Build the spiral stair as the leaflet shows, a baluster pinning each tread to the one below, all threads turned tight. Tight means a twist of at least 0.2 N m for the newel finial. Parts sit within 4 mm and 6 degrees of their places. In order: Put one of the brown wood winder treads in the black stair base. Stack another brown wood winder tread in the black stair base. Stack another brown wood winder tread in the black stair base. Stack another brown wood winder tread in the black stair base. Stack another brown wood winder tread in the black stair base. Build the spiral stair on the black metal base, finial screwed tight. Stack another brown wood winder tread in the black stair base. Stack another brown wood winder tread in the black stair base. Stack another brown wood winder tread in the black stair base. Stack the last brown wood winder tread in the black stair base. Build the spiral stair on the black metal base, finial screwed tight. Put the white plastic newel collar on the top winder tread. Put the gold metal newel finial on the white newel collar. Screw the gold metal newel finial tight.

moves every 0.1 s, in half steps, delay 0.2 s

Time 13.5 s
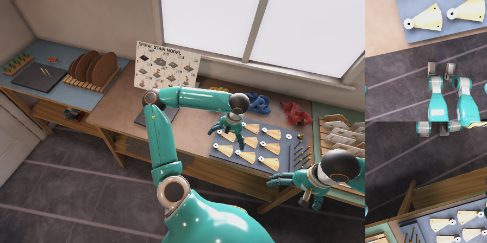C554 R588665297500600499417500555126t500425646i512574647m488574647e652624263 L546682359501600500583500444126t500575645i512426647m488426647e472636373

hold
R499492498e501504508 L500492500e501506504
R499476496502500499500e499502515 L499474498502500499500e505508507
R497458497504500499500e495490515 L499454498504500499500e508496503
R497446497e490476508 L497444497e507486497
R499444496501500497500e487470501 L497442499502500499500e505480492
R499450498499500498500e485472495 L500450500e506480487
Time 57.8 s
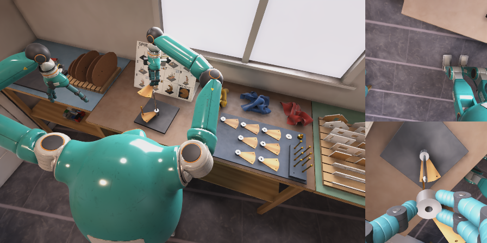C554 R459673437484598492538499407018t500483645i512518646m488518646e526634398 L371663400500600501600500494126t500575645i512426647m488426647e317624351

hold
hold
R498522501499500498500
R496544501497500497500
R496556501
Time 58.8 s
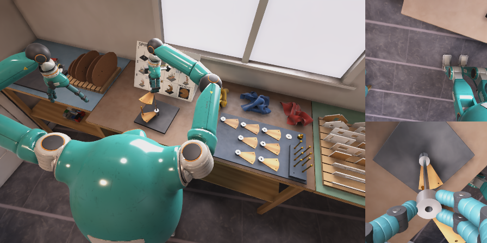C554 R458687437485598490538497407018t500483645i512518646m488518646e526641399 L372663400500600501600500494126t500575645i512426647m488426647e317624351

hold
hold
R503522501496498506500
R503546501494498513500
R503568503494500513500e519542495
R503578503497500510500e515542494
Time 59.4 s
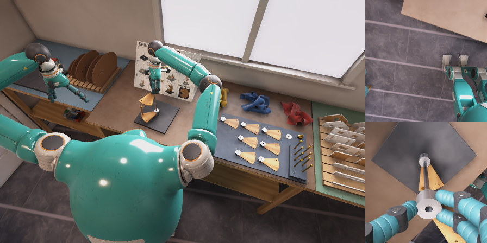C554 R458690437483598490538497408018t500483645i512518646m488518646e527644399 L372663400500600501600500494126t500575645i512426647m488426647e317624351

R503586501
R503590501
R503588503500500500500
R503582503
R503568503
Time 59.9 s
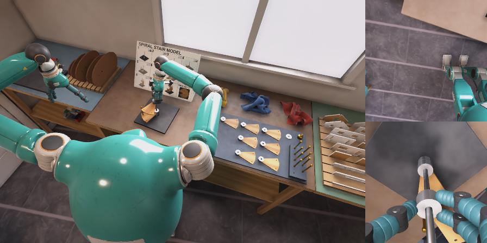C554 R458711437476596487539497408018t500483645i512518646m488518646e530657397 L372663400500600501600500494126t500575645i512426647m488426647e317624351

R503552503
R503530503
hold
hold
hold
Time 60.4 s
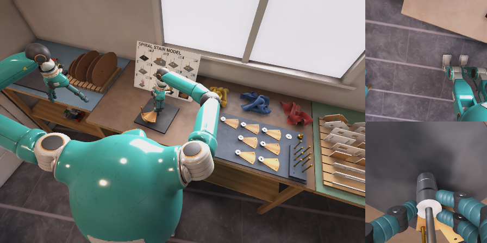C554 R458727437476596486539497408018t500483645i512518646m488518646e528665396 L372663400500600501600500494126t500575645i512426647m488426647e317624351

R501502502
R500504500500502500500
hold
hold
R500500500t500513495i500490497m500489496
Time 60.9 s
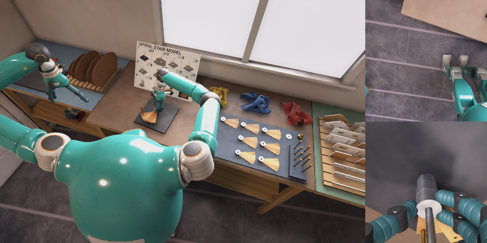C554 R458728437476596487538497408018t500483645i512518646m488518646e529666396 L372663400500600501600500494126t500575645i512426647m488426647e317624351

Rt500505498i500496499m500496499
R500498500t500499500i500501500m500501500
Rt500498500i500502500m500502500
Rt500497500i500503500m500503500
Rt500496500i500504500m500504500
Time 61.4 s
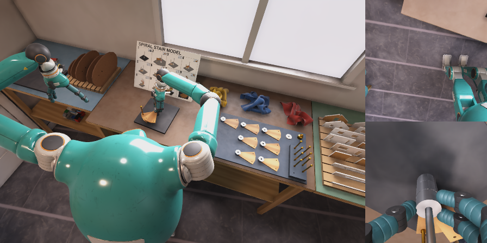C554 R458727437476596487538497408021t500481645i512520646m488520647e529666396 L372663400500600501600500494126t500575645i512426647m488426647e317624351

Rt500492500i500507500m500507500
Ri500505500m500505500
hold
Rt500501500i500501500m500499500
R500490500t500505499i500497499m500496499
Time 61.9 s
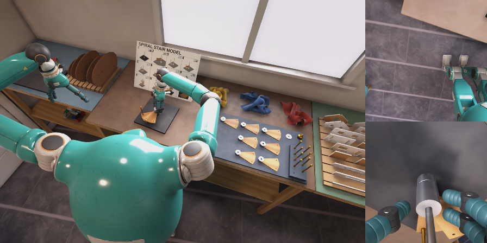C554 R458727437476596487538497408036t500473645i512526646m488526647e529666396 L372663400500600501600500494126t500575645i512426647m488426647e317624351

R501478502t500502500i500498500m500498500e503482503
R503462503t500504499i500496499m500496499
R504450500t500499500i500499500m500500501
R502426499
R502404499t500498501i500500501m500501500
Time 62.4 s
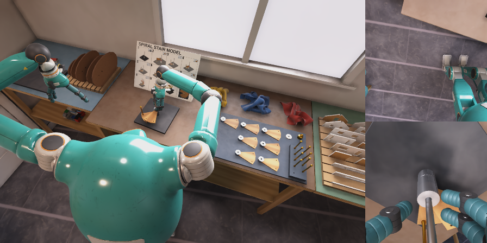C554 R458721438476596487538497408030t500477645i512524646m488523646e529663397 L372663400500600501600500494126t500575645i512426647m488426647e317624351

R500382500i500500501
R499376498e496430506
R501380497500502500500e496430501
R509396495500504500500e501444497
R531432486499510498500e528464489
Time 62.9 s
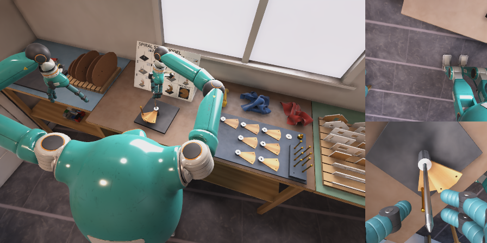C554 R459693438476596487538497408032t500475646i512524647m488524646e530649398 L372663400500600501600500494126t500575645i512426647m488426647e317624351

R556470474499518498500
R585494460501530497500
R608506447500538496500
R617514442500542496500e620498428
R619518441500542496500e613492415
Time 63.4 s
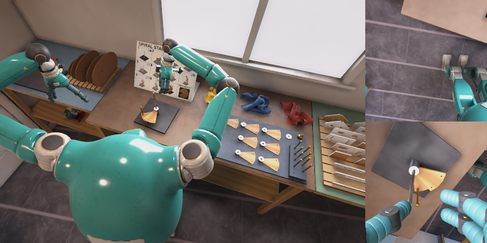C554 R473681431476597493520498402032t500475646i512524647m488524646e543641393 L372663400500600501600500494126t500575645i512426647m488426647e317624351

R619520443500542494500
R618518444498542494500
R618518444498542494500
R618518444498542494500
R618518444498542494500
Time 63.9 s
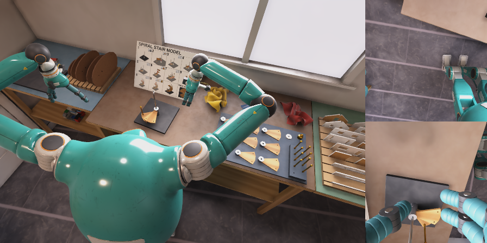C554 R506685415479598502480498402032t500475646i512524647m488524646e572639369 L372663400500600501600500494126t500575645i512426647m488426647e317624351

R618520444498540494500
R619518443498542494500
R619518443496542495500
R619518443496542495500
R618518444496542495500
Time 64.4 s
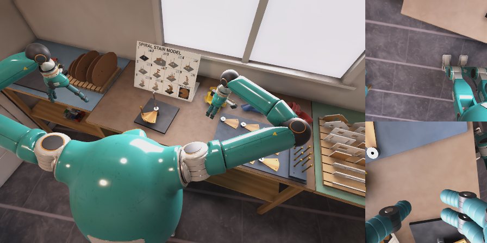C554 R535690401485599507447499415032t500475646i512524647m488524646e586631336 L372663400500600501600500494126t500575645i512426647m488426647e317624351

R619518443496542495500e480452411
R618518444497542497500
R616518444497542497500
R619518443496542495500
R618518444496542495500
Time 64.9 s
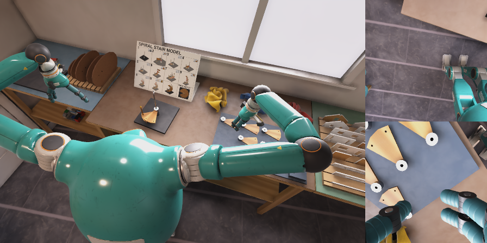C554 R570696384492599509416498446032t500475646i512524647m488524646e583617310 L372663400500600501600500494126t500575645i512426647m488426647e317624351

R619518443494542496500
R618518444495542498500
R620518445495542498500
R620518445495542498500
R618518444495542498500
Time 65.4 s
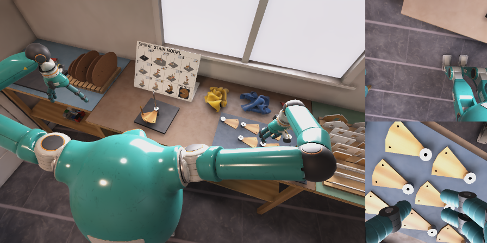C554 R602701369498600506401499483032t500475646i512524647m488524646e579612302 L372663400500600501600500494126t500575645i512426647m488426647e317624351

R616518444496542500500
R615518447496542500500
R598522453496534500500
R572524465496526500500
R540516482497516499500
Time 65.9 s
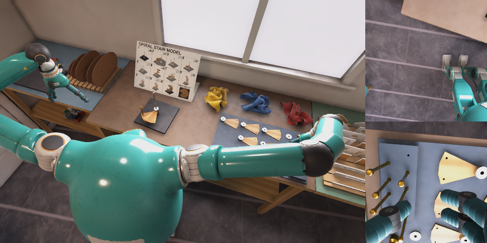C554 R634706354499600502402499522032t500475646i512524647m488524646e582616307 L372663400500600501600500494126t500575645i512426647m488426647e317624351

hold
hold
hold
R499526498t500504500i500496500m500497500
R499550496499500498500t500505500i500495500m500496500
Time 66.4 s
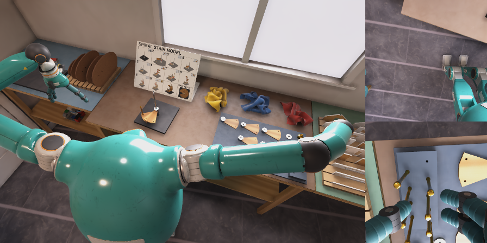C554 R641708350500600500405500531032t500475646i512524647m488524646e585621311 L372663400500600501600500494126t500575645i512426647m488426647e317624351

R499558498t500505500i500495500m500496500
R499548498t500501500i500499500m500499500
R500528500t500506498i500496498m500496499
Rt500501500i500499500m500498500
Rt500504499i500497500
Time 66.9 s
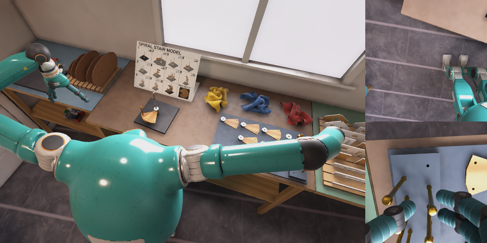C554 R641720350500600500405500531023t500480646i512519647m488520646e586624314 L372663400500600501600500494126t500575645i512426647m488426647e317624351

Rt500506498i500495499m500496499
Rt500507501i500495501m500495501
Rt500507501i500494500m500494501
Rt500506501i500493500m500494501
Ri500493499m500492499
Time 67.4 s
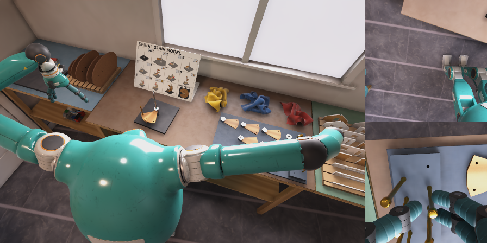C554 R641720350500600500405501531010t500488645i512514647m488515646e586625315 L372663400500600501600500494126t500575645i512426647m488426647e317624351

hold
hold
Rm500498499
hold
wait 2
R500492500
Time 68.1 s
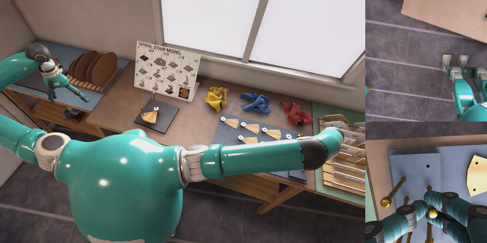C554 R641720350500600500405501531000t500493645i512506646m488506645e586625315 L372663400500600501600500494126t500575645i512426647m488426647e317624351

R500484500
R500476500
R499470498
R499460498
R498448501
R500424500
